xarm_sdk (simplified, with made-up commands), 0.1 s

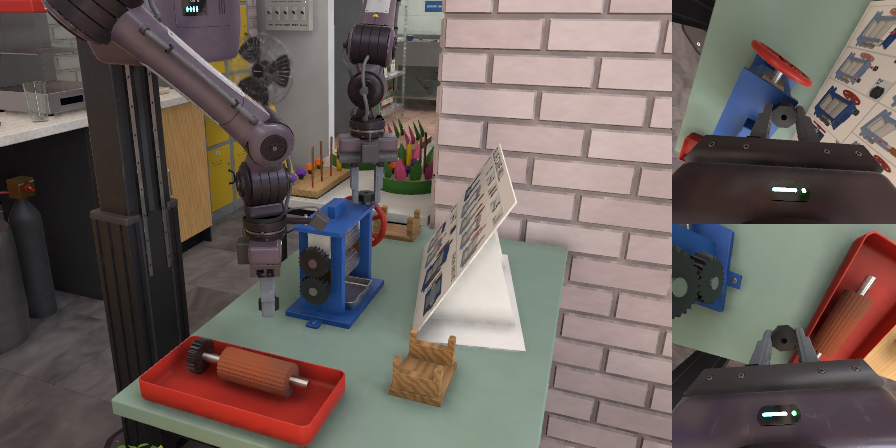R 399 -212 91, 1 0 -100, 53 -85 0, 32. L 434 82 198, 0 0 -100, 83 56 0, 32. Base. Camera 908 -932 552, -44 83 -35, 88 47 0
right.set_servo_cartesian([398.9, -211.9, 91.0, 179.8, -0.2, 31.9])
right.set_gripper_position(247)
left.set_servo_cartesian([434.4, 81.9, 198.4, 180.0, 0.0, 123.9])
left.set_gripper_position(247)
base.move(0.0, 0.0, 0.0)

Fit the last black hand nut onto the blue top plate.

right.set_servo_cartesian([400.6, -217.6, 124.3, 180.0, 0.3, 55.9])
right.set_gripper_position(0)
left.set_servo_cartesian([434.0, 81.7, 193.9, 179.5, -0.1, 95.9])
left.set_gripper_position(0)
base.move(-0.1, -0.2, 0.0)
